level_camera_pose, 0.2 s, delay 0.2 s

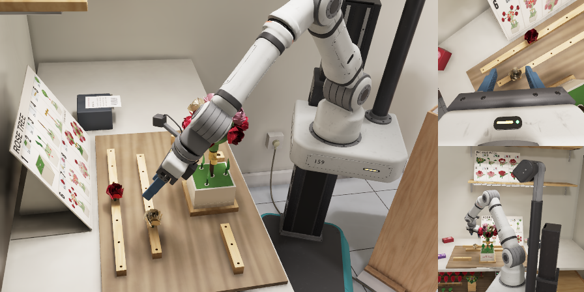R -96 703 831, -54 84 2, 21 11 97, 62. Base. Camera 870, 5 57 82, 100 -8 0
R476676458446584502521511597062 B500500500

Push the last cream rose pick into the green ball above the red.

R477697458442580516528501596062
